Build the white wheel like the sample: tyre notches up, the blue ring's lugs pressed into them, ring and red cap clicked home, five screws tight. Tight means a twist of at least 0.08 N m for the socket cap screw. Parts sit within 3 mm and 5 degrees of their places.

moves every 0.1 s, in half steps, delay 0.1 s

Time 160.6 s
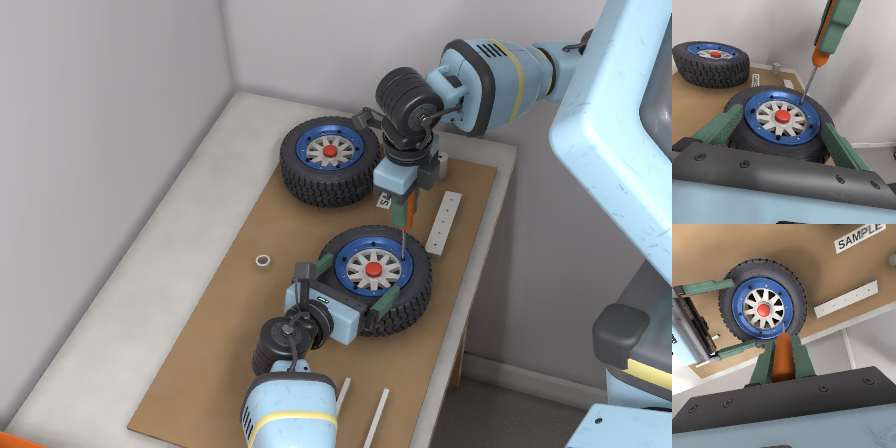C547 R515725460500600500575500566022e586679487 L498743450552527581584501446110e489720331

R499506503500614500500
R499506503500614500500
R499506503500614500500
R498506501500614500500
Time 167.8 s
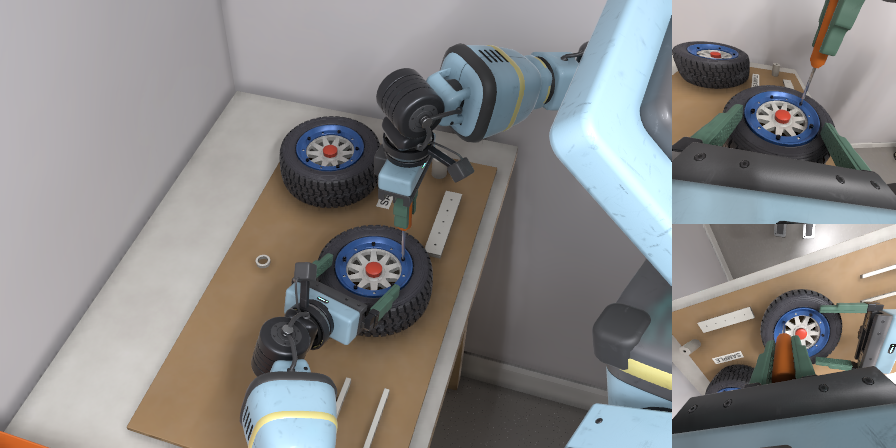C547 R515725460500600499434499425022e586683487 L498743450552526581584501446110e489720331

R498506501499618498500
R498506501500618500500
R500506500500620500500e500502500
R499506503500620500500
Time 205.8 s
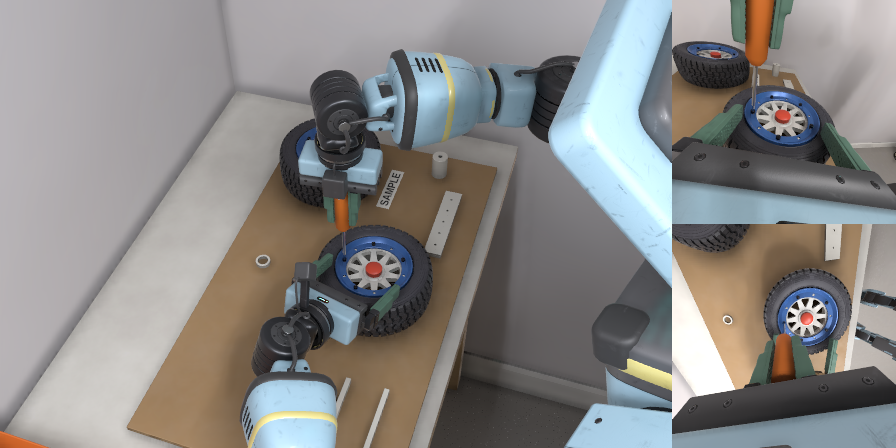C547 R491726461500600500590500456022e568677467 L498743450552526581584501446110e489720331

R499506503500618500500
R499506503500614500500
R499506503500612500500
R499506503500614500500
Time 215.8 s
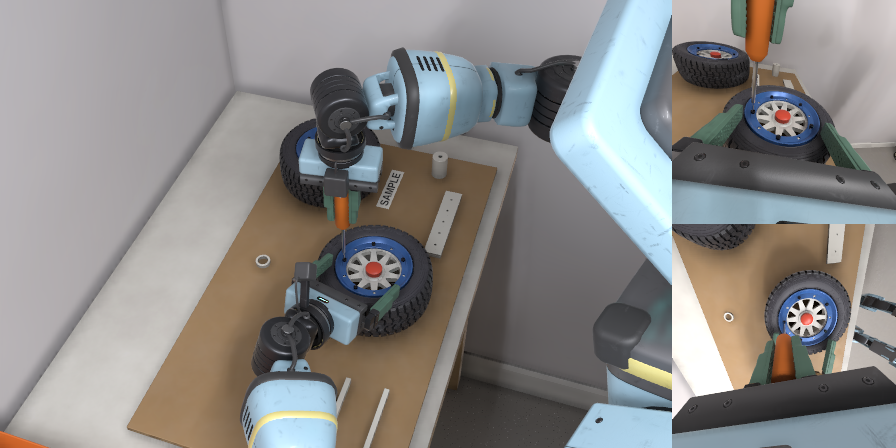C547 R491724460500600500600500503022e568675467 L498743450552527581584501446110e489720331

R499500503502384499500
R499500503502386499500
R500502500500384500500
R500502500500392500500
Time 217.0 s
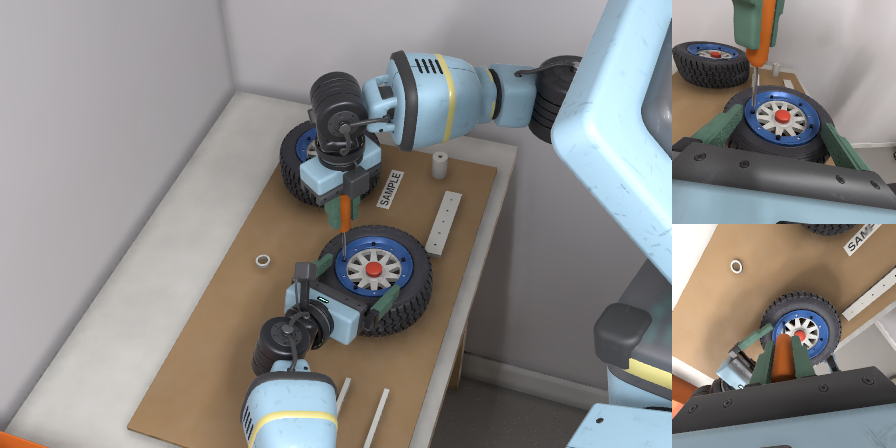C547 R491726460500600500595500533022e568676467 L498743450552526581584501446110e489720331

R499506503498620501500
R499506503498620501500
R498506501500620500500
R498506501500618500500
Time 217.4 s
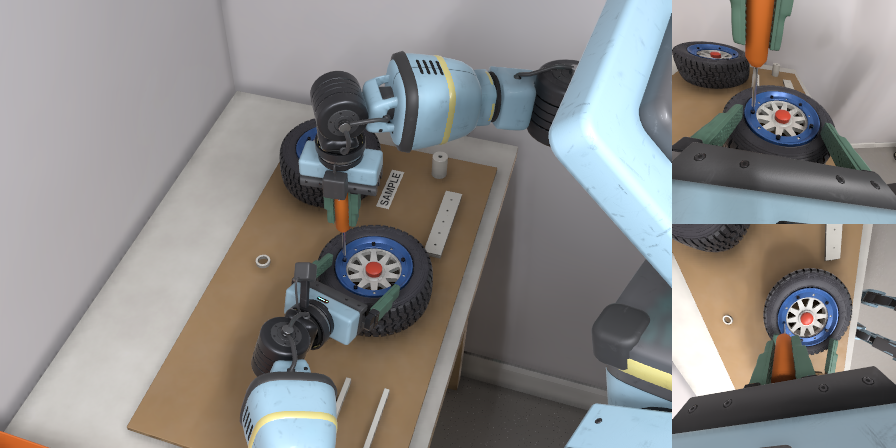C547 R491726461500600499590500456022e568677467 L498743450552526581584501446110e489720331

R499506503500616500500
R499506503500616500500
R499506503499612498500
R499506503499612498500
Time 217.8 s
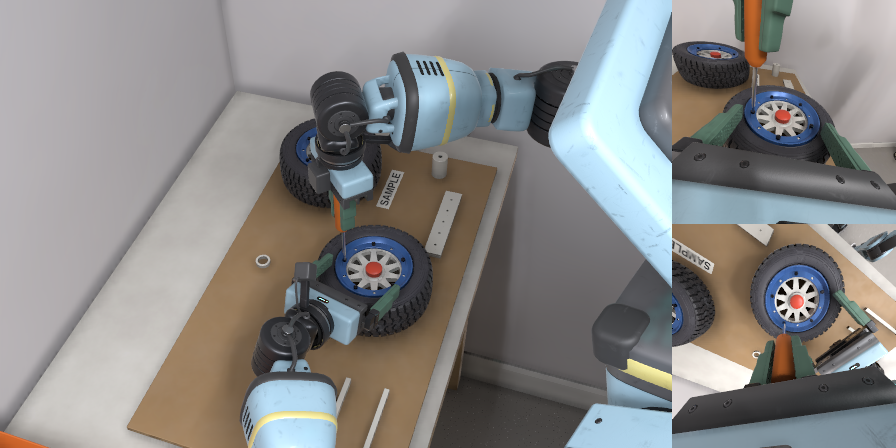C547 R491726461500600500524500403022e568678467 L498743450552526581584501446110e489720331

R499506503500614500500
R501506502500612500500
R501506502500614500500
R498506501499616498500
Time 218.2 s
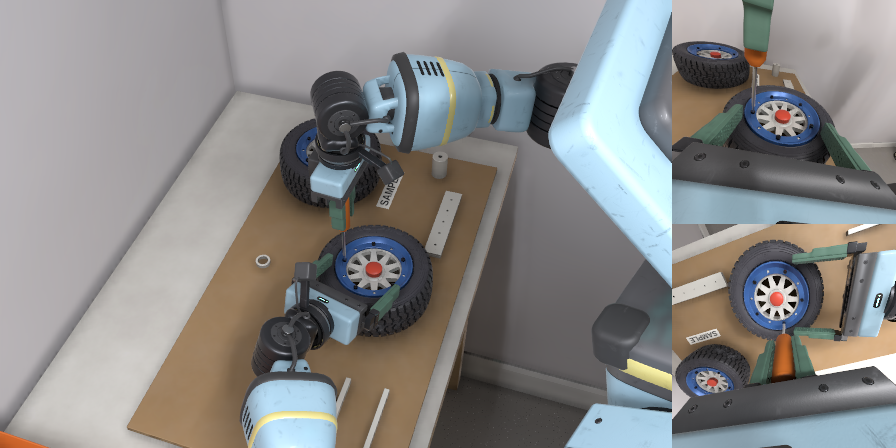C547 R491726461499600499443499418022e568679468 L498743450552526581584501446110e489720331

R499506503499614498500
R500506500499612498500
R501506502500614500500
R501506502499612498500
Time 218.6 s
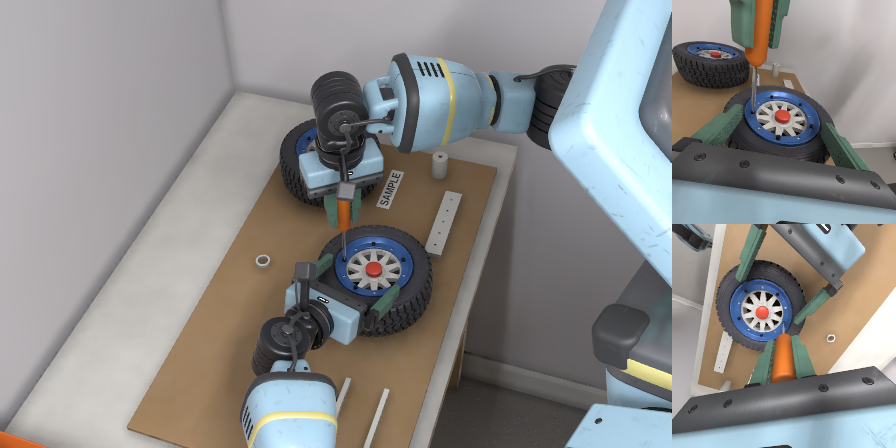C547 R491726461500600500401500489022e568679467 L498743450552526581584501446110e489720331

R499506503499614498500
R500506500499616498500
R500506500499604498500e500514496
R501506502500562500500
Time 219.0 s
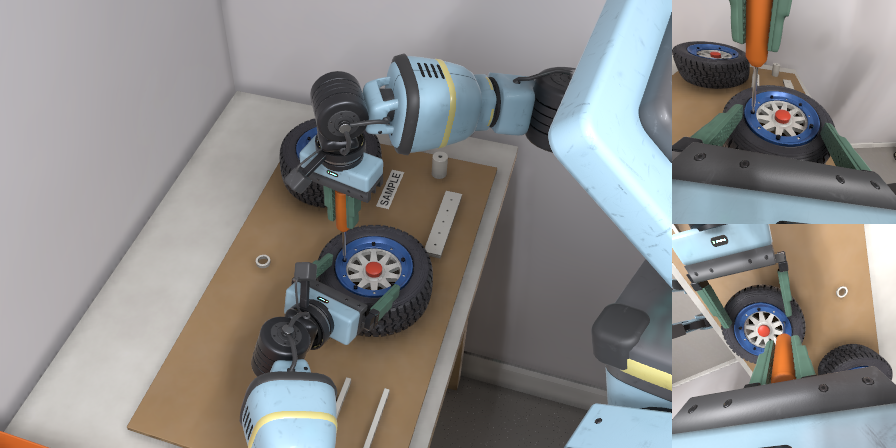C547 R491726461500600500426500567022e568681467 L498743450552526581584501446110e489720331

hold
hold
hold
R498498501499490498500
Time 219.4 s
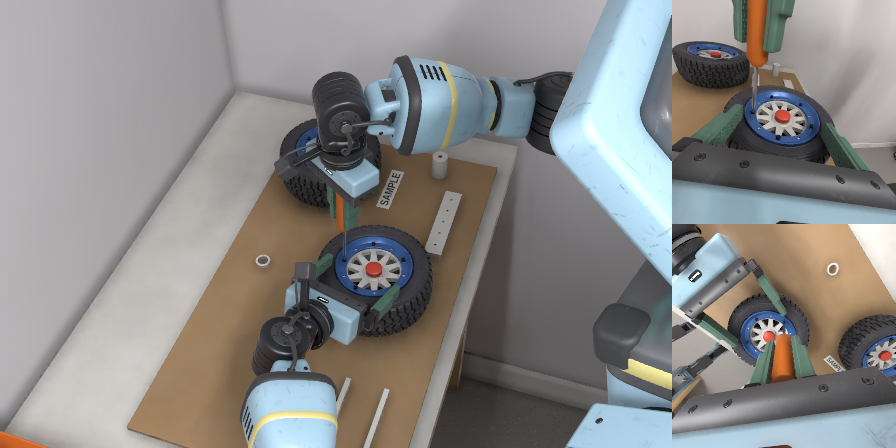C547 R492726461499600500438500579022e568681467 L498743450552527581584501446110e489720331

R498492501499472498500
R500490500502438499500
R500492500501404502500
R499500503500390500500
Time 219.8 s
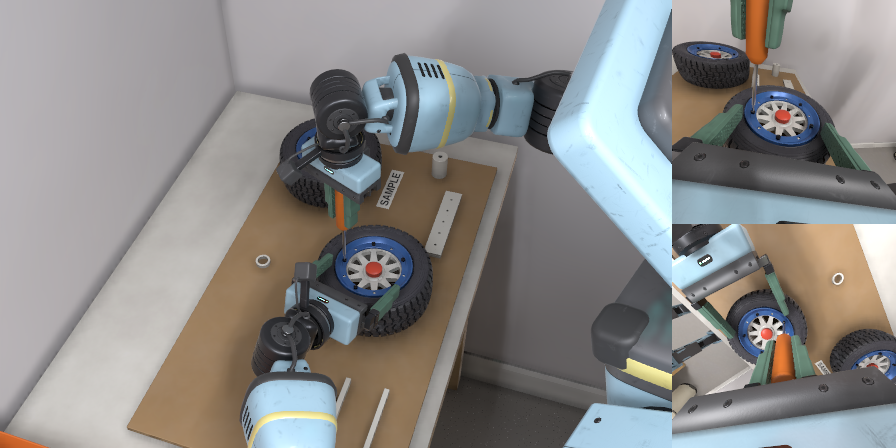C547 R491724460500600500415500553022e568679467 L498743450552527581584501446110e489720331

R499502503500384500500
R498500501501384502500
R498500501501386502500
R498500501500386500500
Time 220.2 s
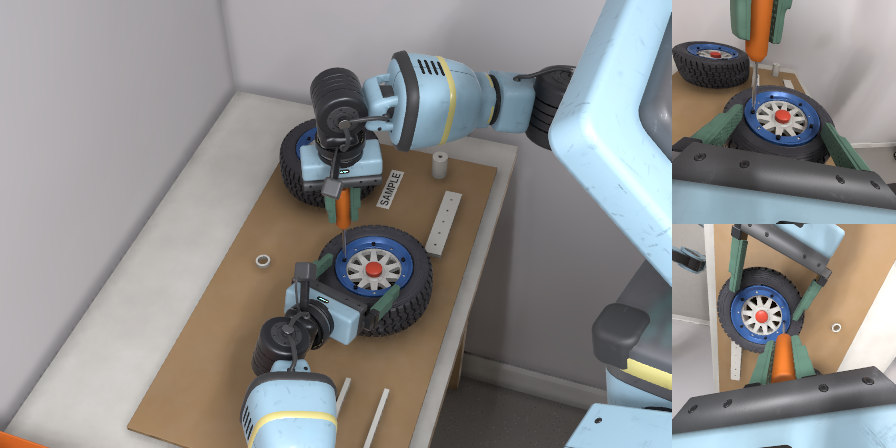C547 R491725461500600500405500468022e568678467 L498743450552527581584501446110e489720331

R498502501502386499500
R500502500503384501500
R500500500501384502500
R498500501500386500500
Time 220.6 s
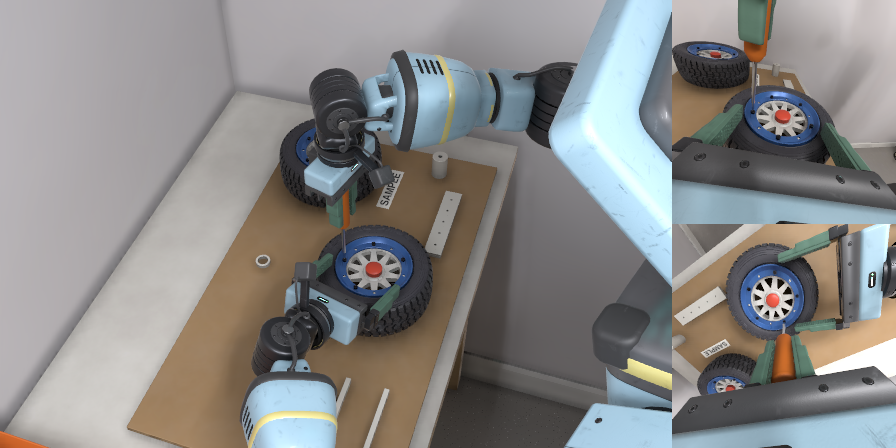C547 R491725461500600500464500407022e568677467 L498743450552526581584501446110e489720331

R498502501500386500500
R500502500500386500500
R500500500500386500500
R498500501500386500500
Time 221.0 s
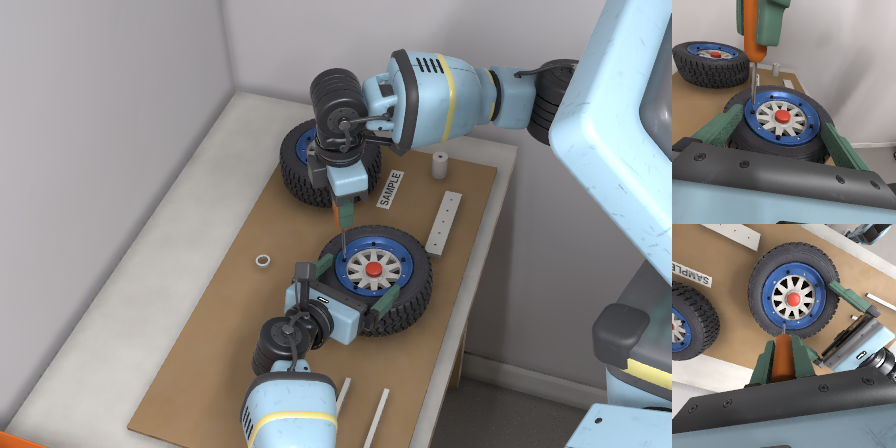C547 R491725461500600500558500418022e568676467 L498743450552527581584501446110e489720331

R498500501501386502500
R500500500501386502500
R500500500502384499500
R500500500502386499500
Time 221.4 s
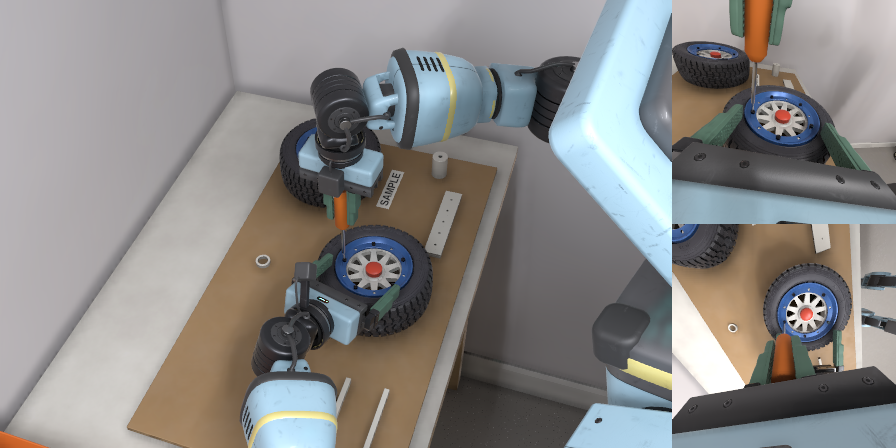C547 R491725461500600500598500481022e568676467 L498743450552527581584501446110e489720331

R500502500500384500500
R500502500500384500500
R501500502500386500500
R499500503500386500500
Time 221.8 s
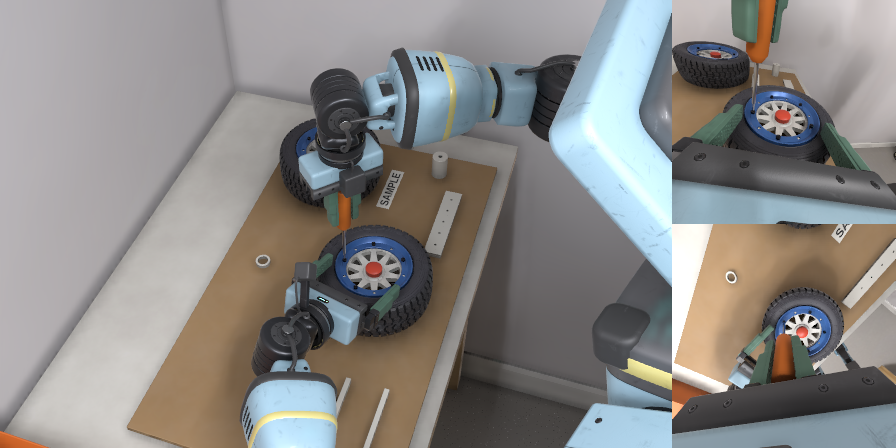C547 R491725460500600500569500572022e568675468 L498743450552526581584501446110e489720331

R499502503502394499500
R500510500502432499500
R499514498500484500500
R498512501498544501500
